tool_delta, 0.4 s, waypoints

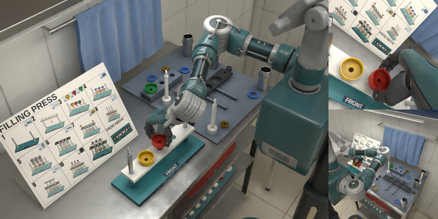R -27 903 830, 0 100 1, -76 0 66, 45, tips 14 15 124, 24 75 125, 6 75 126, -10 43 56, -22 42 51. Base. Camera 1036, -1 68 73, 100 1 0

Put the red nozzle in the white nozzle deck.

R500499510501501499486t501524495i499488498m500486496r500500500l500500500 B500500500
